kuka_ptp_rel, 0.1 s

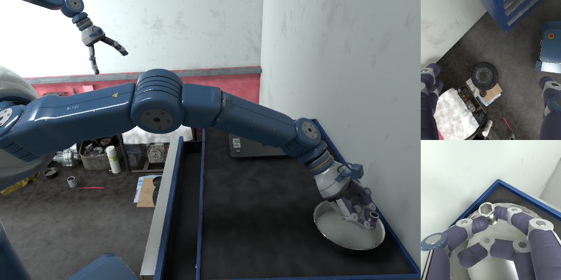R joints 119 49 49 98 43 8, 551 -819 1026, 8 -75 -65, -99 1 -13, 0, tips 0 -12 138, 12 10 146, -12 -22 97. L joints 172 17 107 2 -47 -5, 538 234 1201, 29 -29 -91, -96 -7 -28, 126, tips 0 75 145, 12 -74 147, -12 -74 147. Torso joints 768. Camera 22 -895 1519, 58 62 -53, 71 -71 -5

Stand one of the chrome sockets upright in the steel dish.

R: PTP_REL {A1 -0.94, A2 0.12, A3 0.70, A4 -2.29, A5 -1.19, A6 3.11}
